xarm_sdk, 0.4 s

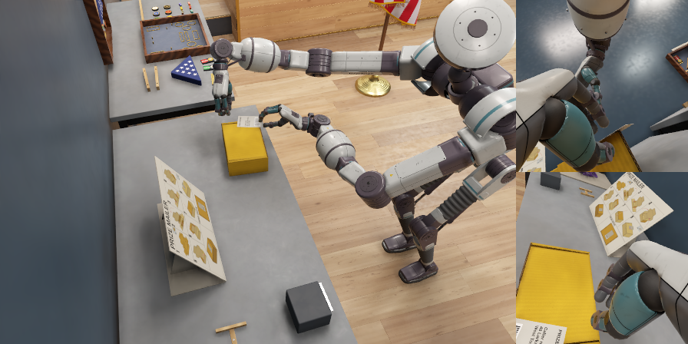R 918 -403 188, -12 8 -99, 52 85 1, 15, tips 21 40 154, 30 76 154, 6 76 154. L 753 -393 92, 86 -28 -43, -41 13 -90, 25, tips 22 -36 153, 30 -81 154, 6 -81 154. Base. Camera 1150 1023 1303, -17 -67 -72, -96 27 -2
right.set_servo_cartesian([918.0, -402.9, 188.5, 179.6, -8.2, 148.6])
right.set_gripper_position(107)
right.move_thumb(21.2, 40.5, 153.6)
right.move_index(29.6, 75.6, 154.2)
right.move_middle(5.8, 76.1, 154.1)
left.set_servo_cartesian([753.3, -393.4, 92.0, -115.6, 0.0, -108.1])
left.set_gripper_position(176)
left.move_thumb(21.5, -35.7, 153.0)
left.move_index(29.8, -81.0, 154.4)
left.move_middle(6.1, -80.6, 154.2)
base.move(0.0, 0.0, 0.0)

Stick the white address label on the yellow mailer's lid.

right.set_servo_cartesian([917.9, -402.9, 188.7, 179.6, -8.2, 148.6])
right.set_gripper_position(105)
right.move_thumb(21.4, 39.9, 153.5)
left.set_servo_cartesian([759.4, -394.9, 92.2, -115.6, 0.0, -108.2])
left.set_gripper_position(177)
left.move_thumb(21.6, -36.0, 153.0)
left.move_index(29.8, -80.9, 154.2)
left.move_middle(6.1, -80.7, 154.2)
base.move(0.1, 0.1, 0.0)
